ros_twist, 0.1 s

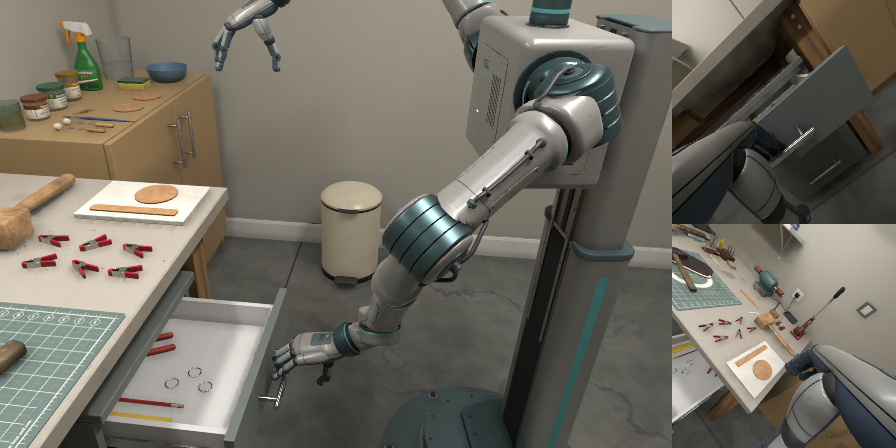R 576 -165 564, 0 0 -100, 100 10 0, 93, tips 15 -10 122, 21 103 119, 4 105 123, -13 105 119, -28 101 98. L 469 133 20, 28 -4 -96, -95 14 -28, 75, tips 15 -3 122, 21 -92 122, 4 -93 123, -12 -94 120, -28 -93 103. Camera 420 909 798, -2 -87 -49, -100 2 1

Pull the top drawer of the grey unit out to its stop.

right_twist: {linear: {x: 0.000, y: 0.000, z: 0.000}, angular: {x: 0.00, y: 0.00, z: 0.00}}
right_gripper: {position: 0.093}
right_thumb: {thumb_x: 0.000, thumb_y: 0.000, thumb_z: 0.000}
right_index: {index_x: 0.000, index_y: 0.000, index_z: 0.000}
right_middle: {middle_x: 0.000, middle_y: 0.000, middle_z: 0.000}
right_ring: {ring_x: 0.000, ring_y: 0.000, ring_z: 0.000}
right_little: {little_x: 0.000, little_y: 0.000, little_z: 0.000}
left_twist: {linear: {x: 0.000, y: 0.005, z: -0.013}, angular: {x: 0.00, y: 0.00, z: 0.00}}
left_gripper: {position: 0.075}
left_thumb: {thumb_x: 0.000, thumb_y: 0.000, thumb_z: 0.000}
left_index: {index_x: 0.000, index_y: 0.000, index_z: 0.000}
left_middle: {middle_x: 0.000, middle_y: 0.000, middle_z: 0.000}
left_ring: {ring_x: 0.000, ring_y: 0.000, ring_z: 0.000}
left_little: {little_x: 0.000, little_y: 0.000, little_z: 0.000}
